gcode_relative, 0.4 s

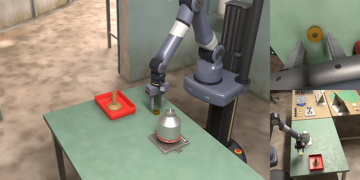R 449 -38 55, 0 0 -100, 96 -27 0, 47. Camera 1508 890 990, -60 -61 -52, -72 70 0

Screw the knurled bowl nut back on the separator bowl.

G91 G1 X0.4 Y-0.2 Z-28.3
